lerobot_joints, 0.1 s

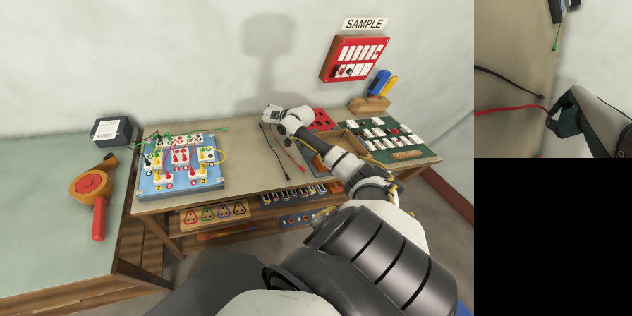R joints 4 61 86 53 -29 -51, 523 -623 45, 45 -59 -67, 81 59 2, 0, tips 15 38 123, 16 55 125, 6 44 68, -10 41 61, -21 40 55. Torso joints 284. Base. Head -38 46. Camera 95 -56 578, 48 -42 -77, -61 -79 5
{"j1.pos": 3.7, "j2.pos": 60.6, "j3.pos": 86.3, "j4.pos": 52.6, "j5.pos": -28.7, "j6.pos": -51.1, "grip.pos": 0, "thumb_x.pos": 15.1, "thumb_y.pos": 37.6, "thumb_z.pos": 123.4, "index_x.pos": 16.2, "index_y.pos": 55.0, "index_z.pos": 125.1, "middle_x.pos": 6.3, "middle_y.pos": 43.8, "middle_z.pos": 68.2, "ring_x.pos": -9.8, "ring_y.pos": 41.5, "ring_z.pos": 60.6, "little_x.pos": -21.2, "little_y.pos": 40.4, "little_z.pos": 54.9, "t1.pos": 284.1, "forward.pos": 0.0, "left.pos": 0.0, "turn_left.pos": 0.0, "pan.pos": -37.9, "tilt.pos": 46.2}

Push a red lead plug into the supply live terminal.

{"j1.pos": 1.7, "j2.pos": 59.5, "j3.pos": 94.0, "j4.pos": 38.8, "j5.pos": -30.7, "j6.pos": -46.0, "grip.pos": 0, "thumb_x.pos": 15.6, "thumb_y.pos": 39.9, "thumb_z.pos": 123.4, "index_x.pos": 16.2, "index_y.pos": 52.3, "index_z.pos": 124.2, "middle_x.pos": 6.2, "middle_y.pos": 43.7, "middle_z.pos": 67.9, "ring_x.pos": -9.9, "ring_y.pos": 41.5, "ring_z.pos": 60.6, "little_x.pos": -20.8, "little_y.pos": 40.4, "little_z.pos": 55.0, "t1.pos": 284.1, "forward.pos": 0.0, "left.pos": -0.2, "turn_left.pos": 0.0, "pan.pos": -37.9, "tilt.pos": 46.2}
